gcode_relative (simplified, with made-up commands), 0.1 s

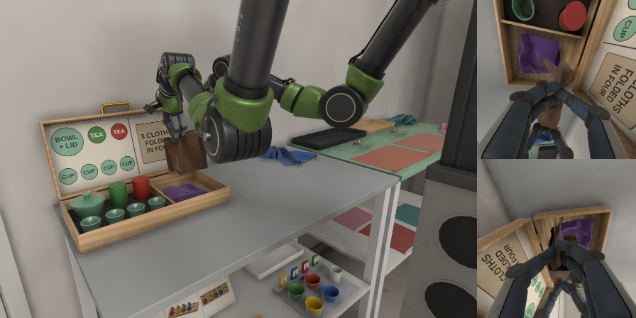R 653 7 1053, 15 21 -97, -99 5 -14, 0, tips 0 -7 146, 12 6 148, -12 5 147. L 653 101 1057, 15 -16 -98, 99 8 14, 0, tips 0 8 145, 12 -3 146, -12 -3 146. Base. Camera -185 511 1290, 74 -58 -32, -62 -78 -1

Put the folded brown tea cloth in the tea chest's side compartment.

T1 G91 G1 X11.3 Y3.6 Z-3.5 A-0.3 B-0.6 C-0.1 S0.0
T2 G91 G1 X11.0 Y4.0 Z-4.5
